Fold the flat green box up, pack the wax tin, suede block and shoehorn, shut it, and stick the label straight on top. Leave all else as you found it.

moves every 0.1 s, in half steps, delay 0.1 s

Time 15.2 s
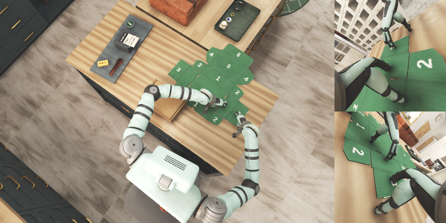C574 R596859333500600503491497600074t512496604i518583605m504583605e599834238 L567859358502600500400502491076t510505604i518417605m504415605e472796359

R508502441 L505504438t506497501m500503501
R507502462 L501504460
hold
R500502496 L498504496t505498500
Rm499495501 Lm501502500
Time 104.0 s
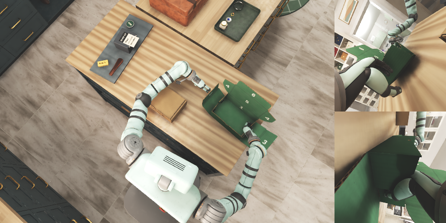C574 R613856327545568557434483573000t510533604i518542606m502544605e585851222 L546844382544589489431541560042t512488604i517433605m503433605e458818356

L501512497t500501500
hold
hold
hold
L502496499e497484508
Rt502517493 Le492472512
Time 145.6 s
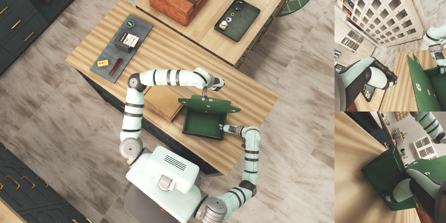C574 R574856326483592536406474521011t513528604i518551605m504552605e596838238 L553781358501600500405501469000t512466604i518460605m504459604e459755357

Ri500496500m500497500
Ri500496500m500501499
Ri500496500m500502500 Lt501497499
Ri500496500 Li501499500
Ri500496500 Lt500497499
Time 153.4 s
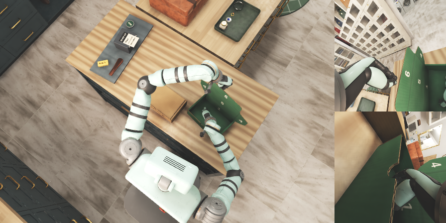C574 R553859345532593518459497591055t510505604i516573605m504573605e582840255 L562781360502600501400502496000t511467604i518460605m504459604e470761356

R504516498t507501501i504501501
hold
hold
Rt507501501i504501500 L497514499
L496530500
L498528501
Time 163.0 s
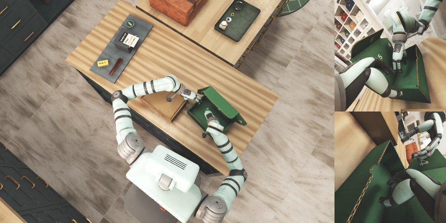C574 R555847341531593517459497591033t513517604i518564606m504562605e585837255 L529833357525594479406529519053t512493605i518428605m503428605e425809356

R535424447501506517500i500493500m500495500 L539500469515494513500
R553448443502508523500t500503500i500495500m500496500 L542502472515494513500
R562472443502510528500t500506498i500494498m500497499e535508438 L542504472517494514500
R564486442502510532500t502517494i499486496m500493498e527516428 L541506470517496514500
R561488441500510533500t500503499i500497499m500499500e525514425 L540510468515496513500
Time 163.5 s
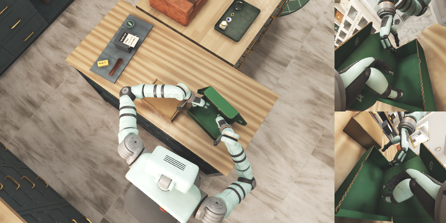C574 R566833326514598517467488594012t513527604i518551605m504553605e595834246 L540834349513599495402514517055t512495605i518427605m503427605e438804360

R561490441502512532500t500506498i500496499m500498499e521512425 L539518469514494511500
R562492443502512532500t499491503i501507502m500503501e514510425 L538526472512496508500
R561490446502510532500e510508430 L533532476507498506500
R561490446502510532500e506506431 L525538482503498503500
R562494448501512530500t500497501e502504437 L519542485
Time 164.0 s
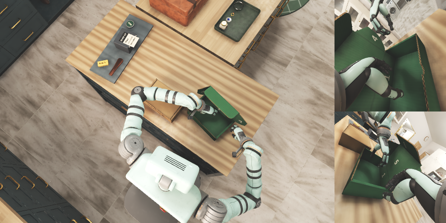C574 R583830311484597519482478596012t513527604i518552605m504552605e600837225 L550841343504600506401504514055t512495605i518427605m503427605e453805361

R563494451501510530500e499502445 L518544485
R568500480501508526500e501500478 L518544485
R571508520500508520500e503498521 L518544485
R562516553499504512500e504494553 L514538492
R547516573e502490572 L507528497
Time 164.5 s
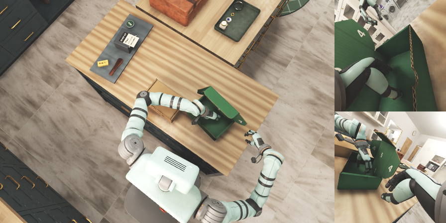C574 R602831307462590523496474597015t513525605i518553605m504553605e601838216 L556854339504600506401504514055t512495605i518427605m503427605e459814358

R517512576 L500520496500500500500
R482506567 L497514497
R462500557 L497512497
R453498550 L497514497
R464498536 L497516499
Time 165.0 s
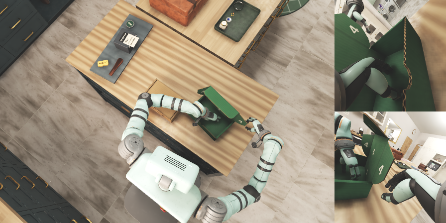C574 R601834325462590522496475597015t513525605i518553605m504553605e600836232 L557859338504600506401503514055t511495604i518427605m503427605e460817356

R483498516
Lt503500500
Lt504500500
hold
Lt504499501
Li499500500
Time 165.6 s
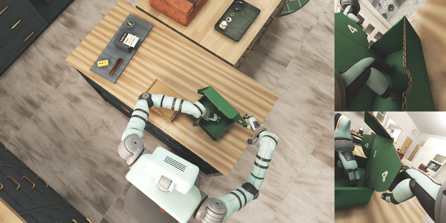C574 R598834328462590522497475597015t513525605i518553605m504553605e598836236 L557859338503600507401502514056t511495604i518427605m503427605e461817356

R499498503 Lt505499501
Lt505499501
hold
Lt505498501
hold
R497498497 Lt505498501
R488498479502498499500e493514485
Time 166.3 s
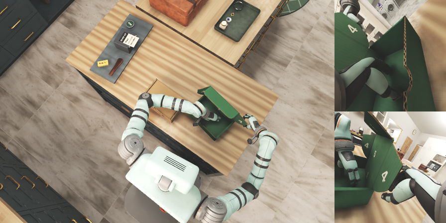C574 R598834329462590522497475597015t513525605i518553605m504553605e598836236 L557859338502600507401502514055t512495604i517427605m503427605e461817356

R479496463505496498500 Lt506498501
R469498461509496496500
R464496468512494497500
R455496479514492496500 Lt506498500
R449494488515494495500i500499500
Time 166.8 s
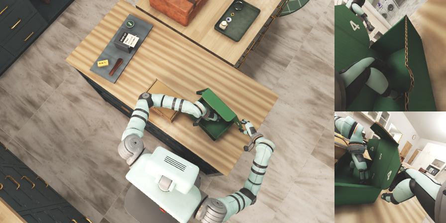C574 R592834321464589527493468595015t513525605i518554605m504553605e596842228 L557859338502600507401501514057t513496605i517427605m503427605e461817356

R446494498514494496500 Lt503494500
R445494510514492496500e467524510 Lt499492501i500504500m500502500
R451494522514492496500i501503501e466522522 Lt499486500i500508500m500504499
R459494530512494497500 Lt499482500i500510500m500505499
R472496521507496497500i501504501 Lt500483500i501507500
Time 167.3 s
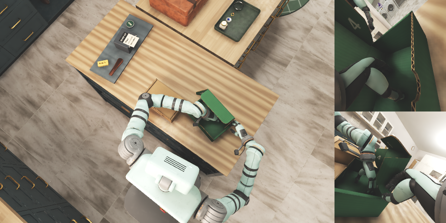C574 R580833321466586538486456589012t513525605i517550605m503550604e588848228 L557859338503600507401502514058t514500604i517430605m503429605e461817356

Ri500504501m500504502 Lt501486500i501501500m500500501
R494498505500498500500i500504500m500505501 Lt502490500i501497500m500498500
Lt502494500i500495500m500497500
Rm501505501 Lt502498500i500495500
Lt502500501
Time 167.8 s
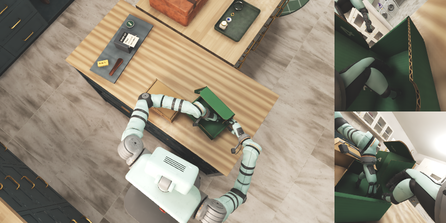C574 R577832323466585540485453587015t513525605i518555605m503552605e586850230 L556859338503600507401502514048t511491604i518433605m503429605e461817356

Lt502501501i500497501m500499501
Ri500499500
Ri500498500 L496516502i500498500m500499500
L495520502
R490500507 L495522502t502501501
R481500511m500504502 Lt502503500i500498500m500499500
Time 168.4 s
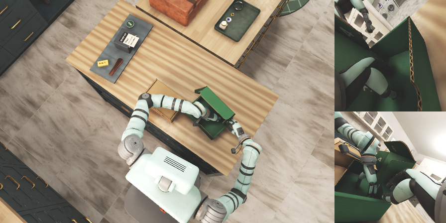C574 R577832323466585540485453587015t513525605i518554605m504553605e586850230 L557859338503600507401502514051t511492604i518429605m503428605e461817356

R477500513499500498500
R475500513499502498500 Lt503503500
R483498510m500503500 Lt504504501
R493498508 Li500498500
Rm500502500 Lt504505501
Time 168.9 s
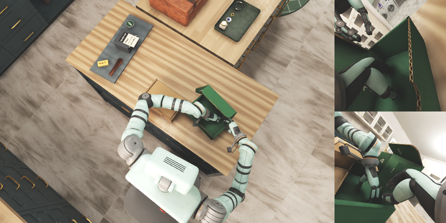C574 R572832325468585541486453587016t513525605i518553605m504555606e584850231 L557859338503600507401502514052t511492604i518428605m503427605e461817356

Lt505505501
Rm500501500 Lt505506501
R500500485496500502500
R503498454492502502500m500500499 Lt506506501
R497496435492502502500e512502449
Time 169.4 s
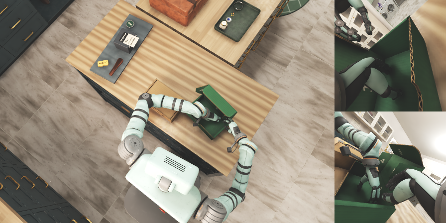C574 R573832322467586540486454588016t513525605i518553605m504555606e585850227 L557859338502600507401502514053t512493604i518426605m503427605e462817356

R483492429t500499500i500501500e503506444 Lt505507501i500501500
R466488441497492497500t500494500i500506500m500507500e505500458 L486500502t506507501
R453488464497482493500t500488500i500512500m500511500e513492485 L474464501
R449488488495478489500t500484500i500516500m500514500e519484513 L469428499t503505500
R448488506494476487500t500488500 L466414498t497500499m500501500
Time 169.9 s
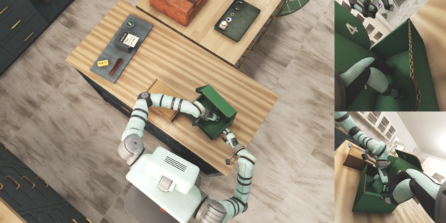C574 R565831308467588534478458588032t513518605i518562605m504563605e588850220 L554854338503600506401502514059t517499605i518427605m503427605e457813358

R451490518497474488500i500506500 L464412499t496497499i500502500m500502500
R455492521497474488500 L457414502t496495499i500501500m500501500
R455490523497476488500 L441428516497496497500t499492501i500508500m500505500
R455492523497476488500e507476558 L423450533496492495500t499499500i500501500m500501500
R454492523496476486500e501478559 L410466543495490494500t500497500i500502500m500501500
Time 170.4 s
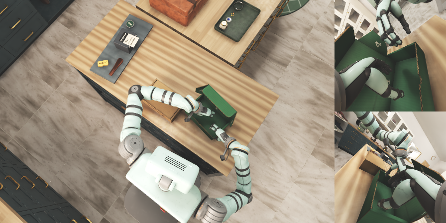C574 R554829313471593524456465582049t513508605i518570605m504570605e592844231 L543834340505600506401505513053t513495605i518430605m503429605e448801362

R451490522496476486500e499474560 L405474548495490494500t500486498i500507499m500504499
R453490522495476489500e498472558 L405478552496488495500t500500499i500498500m500499500
R455492521495474489500e493472558 L409480555494486496500t500501500i500498500m500499500
R457492522497474488500 L420482565497486497500t500510500i500490500m500493500
R457492522497476488500 L436484577499484498500t500513500i500488500m500489500
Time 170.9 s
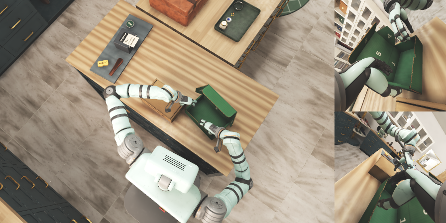C574 R540827320479597512431476568049t513508605i518570605m504570605e591835251 L516826356512599502401512500047t513490604i518431605m503430605e413790354

R457492522497476488500 L457490590501482502500t500514500i500487500m500487500
R457492522497476488500 L479494598505480506500i500491500
R456492520497476488500 L492496603506478508500
R456492520497476488500e471472553 L499498604508478507500t500501500
R456490520497476488500e466472551 L503498602509480509500
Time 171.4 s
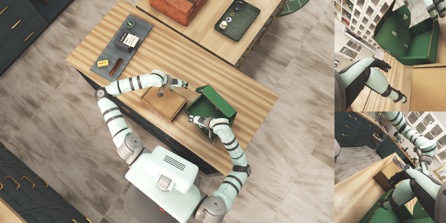C574 R529826326488599505416487553049t513508605i518570605m504570605e588826263 L507825380508600505402509484076t513505604i518416605m503417605e411788353

R456490518497476488500 L502496600509478509500
R456490518497476488500 L503496602510478508500
R456492520498476490500e472450544 L503498602509480509500
R467494515498482492500e484458532 L503496602508478507500
Re492482512 L504496601510478507500
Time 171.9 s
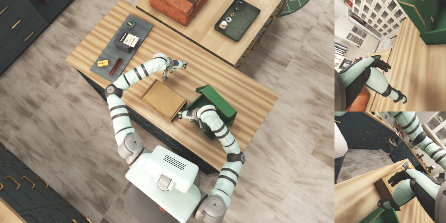C574 R515824333500600499404500530049t513508605i518570605m504570605e578813279 L507825413498599512407503463076t513505604i518416605m503416605e428791360

L505496603510478508500
L505494603511478510500
L504496571508484507500
L504496527
hold
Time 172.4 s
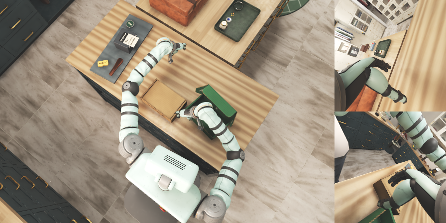C574 R515824333500600499404500528049t513508605i518570605m504570605e578813279 L507825437490598516414499448076t513505604i518416605m503416605e445791363

hold
hold
hold
hold
R505498496 L503496492
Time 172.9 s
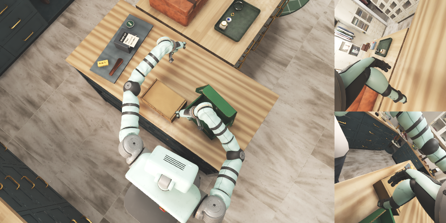C574 R515824333500600499404500528049t513508605i518570605m504570605e578813279 L507825438489598517415500448076t513505604i518416605m503416605e446791363

hold
hold
R500496496
hold
hold
B499503499
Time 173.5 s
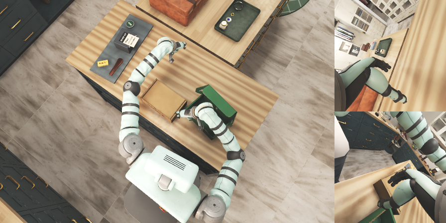C574 R515824333500600499404500528049t513508605i518570605m504570605e579813278 L507825438489598517415500448076t513505604i518416605m503416605e446791363

B498508498
B497515496
B496523495
B494530493
B493535491
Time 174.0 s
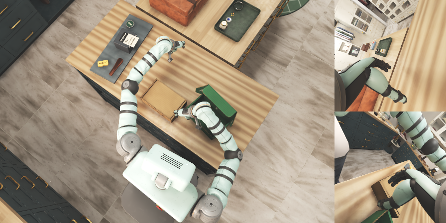C574 R510824335500600500404500530049t513508605i518570605m504570605e570813281 L503825441489598518414500449076t513505604i518416605m503416605e438791368

B492541490
B490547489
B489552488
B489556486
B489560485
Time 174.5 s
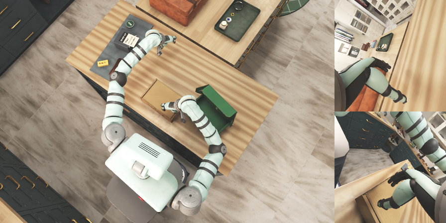C574 R490824346500600500406500534049t513508605i518570605m504570605e547813289 L488825451490598518412500453076t513505604i518416605m503416605e420791382

B488563485
B487565484
B486567484
B486568484
B487569483
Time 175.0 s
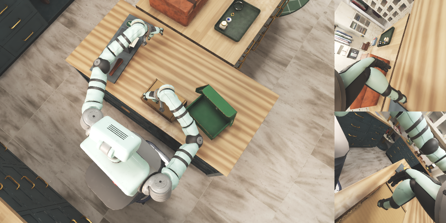C574 R466824361500600499408500539049t513508605i518570605m504570605e523813300 L470825466491598518409500458076t513505604i518416605m503416605e400791399

B487569483
B487567484
B487565484
B488563485
B488560486
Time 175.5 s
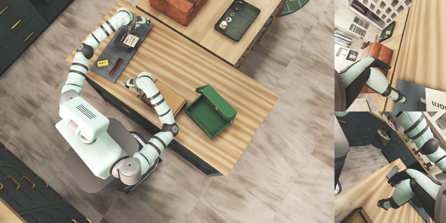C574 R437824381500600499411500545049t513508605i518570605m504570605e487813317 L448825486493598519407500464076t513505604i518416605m503416605e372791426

B489556486
B490552487
B491547489
B491541490
B493535491
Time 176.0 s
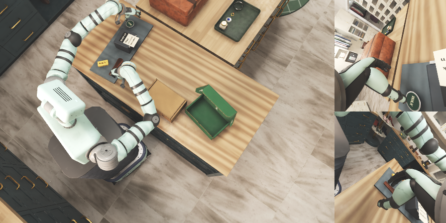C574 R418824395500600499413501549049t513508605i518570605m504570605e468813328 L434825500493598519405500468076t513505604i518416605m503416605e358791441

B494529493
B495523495
B497516496
B498509498
hold
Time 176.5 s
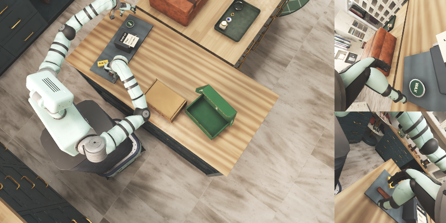C574 R408824404500600499414501552049t513508605i518570605m504570605e456813335 L427825508494598519404500471076t513505604i518416605m503416605e349791451

hold
hold
hold
hold
hold
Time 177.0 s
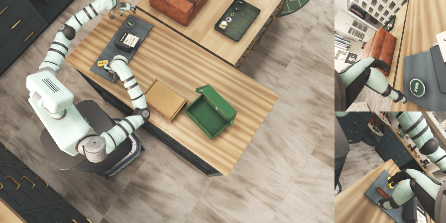C574 R409824404500600499414500552049t513508605i518570605m504570605e456813335 L427825507494598520404500471076t513505604i518416605m503416605e349791451

hold
hold
R499508536e488482521 L498514496
R495518579500502500500e464472545 L496534500
R493522596502504499500 L494542505
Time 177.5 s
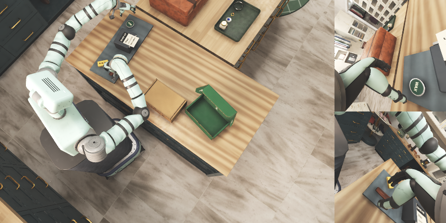C574 R408825407500600499414500552049t513508605i518570605m504570605e455811337 L427827508494598520404500471076t513505604i518416605m503416605e348792451

R492524594502504499500 L494542505
R495536579502504499500e444470545 L494540501
R496548563e453464537 L495538498502502499500
R500562538e469486519 L497536499
R501568513504502500500e488508503 L496536500
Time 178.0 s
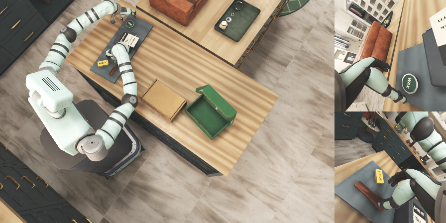C574 R406837432500600498416501554049t513508605i518570605m504570605e439803351 L425841510494598520404500472076t513505604i518416605m503416605e348799450

R503542501e497508499 L497520499
R501510497e497502499
Re495498502
hold
R499500494 L498500495
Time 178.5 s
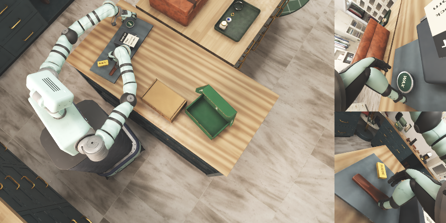C574 R407845434500600500416500554049t513508605i518570605m504570605e439804351 L425845510494598520404500472076t513505604i518416605m503416605e348800450

R499520494500502500500 L500518496
R498536495e497510497 L503536497
R499540494500502500500e500504500 L502538499
R500534496t500504500i500497500m500497500e496502500 L501532497t500497500i500503500m500503500
R498522495t500505500i500498500m500499500e495500502 L498522496t500495500i500505500m500505500
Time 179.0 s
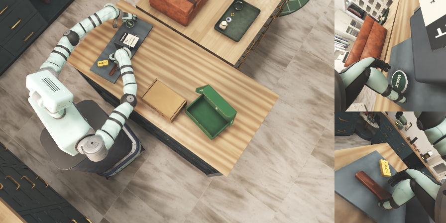C574 R407852433500600500417500556049t513508605i518570605m504570605e439806350 L426852510494598520404500472076t513505604i518416605m503416605e350803449

R498512495t501516498i500491499m500495500e495500502 L498512495
Rt500502500i500497500m500497500e495500502 Lt500492501i500504501m500503501
R500498496t500510498i500492499m500495499 Lt500499500i500501500m500501500
Rt499495500i500502500m500499500
Ri500502500 L500496496
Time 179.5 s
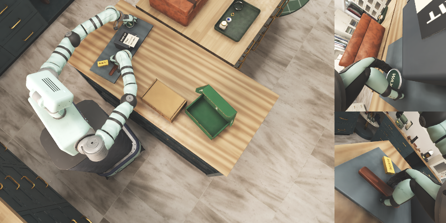C574 R406856433499600500417500556032t513519604i518562605m504565605e439806350 L425856510494598520404500472064t513498605i518422606m503422605e351805448

Rt500494501
hold
Rt500499500
R498496496 L496494495
R496494495
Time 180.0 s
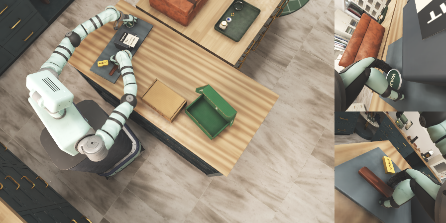C574 R406856433499600500417500556039t513513604i518565605m504565605e439806350 L426856510494598520404500472065t513500605i518422606m503422605e351805448

L496494495
R500496496
hold
hold
Rt500505500i500495500m500495500 Lt500496500i500504500m500505500
hold
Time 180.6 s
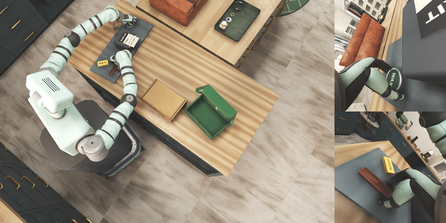C574 R406856433499600500417500556039t513513604i518565605m504565605e439806350 L425856510494598520404500472065t513500605i518422605m503422605e350805448

Lt500496500i500504500m500505500
Rt500501500i500496500 Lt500496500i500504500m500505500
Rt500499500i500496500m500501500 Lt500496500i500504500m500505500
Ri500498500 Lt500496500i500504500m500505500
Rt500506500m500498500 Lt499500500i500499500m500500501
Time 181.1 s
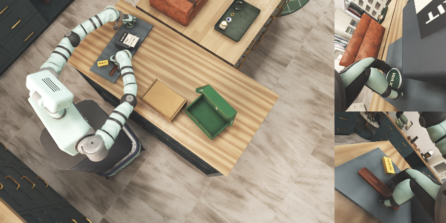C574 R406856433499600500417500556033t513515604i518559605m504562605e439806350 L425856510494598520404500472054t513495605i518428605m503430605e350805448

Rt501512498i500496499m500496499 Lt500495500i500503500m500501500
Rt501515497i500493498m500495499 Lt500489500i500506500m500502500
Lt501485499i500509500m500504499
R498482496t501513497i499491498m500494499 L500482496m500505499
R498458496e508466503 L500458496t501486499i500510499m500506499
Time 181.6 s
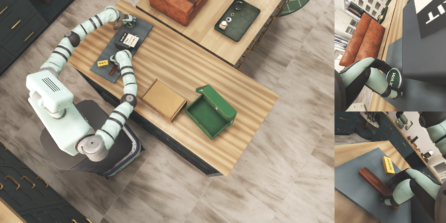C574 R406855433499600500417500556029t513518604i518559605m503561605e439805350 L425855511494598520404500472052t513493605i518428606m503430605e350805448

R499430494 L498430495
R499406494 L498406495
R506398484500502500500 L500398485501502502500
R517402470500508500500 L503402468501508502500
R534426449500514500500 L509424443500514500500
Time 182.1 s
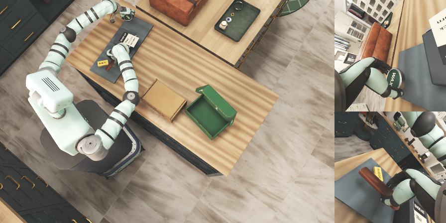C574 R408831430500600500419500558029t513518604i517559605m503561605e448791348 L425832508494598521403500474051t513493605i518429605m503430605e346795451

R550460427500520500500 L512456415500520500500
R559484412501524502500 L513480399500526500500e468492506
R561494408498524501500 L515492394498528501500e475498503
R561498408498526501500 L515498392498528501500
R562498410498526501500 L514498395497528499500
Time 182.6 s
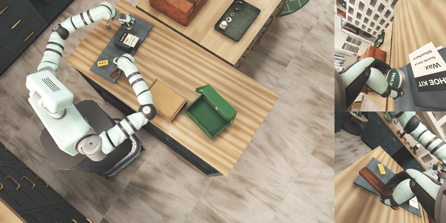C574 R423826408500600501434499575029t513518604i517559605m503561605e471786325 L430826482499598522400500497051t513493605i518429605m503430605e337793452

R562498410498524501500 L514498395497528499500
R562498410498524501500 L515498394498528501500
R562498410498526501500 L516498391498530501500
R562500410498526501500 L516498391498530501500
R562498410498526501500 L515498394498528501500
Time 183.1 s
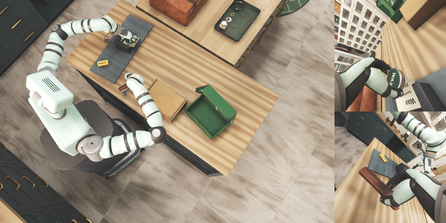C574 R441826383500600501454499589029t513518604i517559605m503561605e481783295 L434826453505598521403499524051t513493605i518429605m503430605e338794452

R562498410498526501500 L515498394497528499500
R562500410499524498500 L515498394497528499500
R562498410499524498500 L515498394498528501500
R562498410498526501500 L514496397500528500500
R562498410498526501500 L514498397500528500500
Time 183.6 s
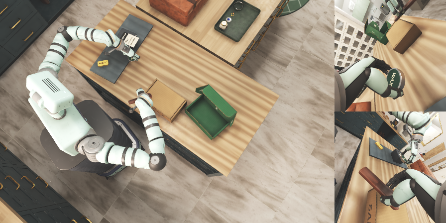C574 R456825361500600501474499597029t513518604i517559605m503561605e480780270 L438826427509598519412499547051t513493605i518429605m503430605e345796451

R561498413498526501500 L514498397498528501500
R560498411498526501500 L514496397498528501500
R561496413499524498500 L513496399500528500500
R561496413499524498500t500513497 L513498399499528498500
R559498413498526501500 L513498398497526499500
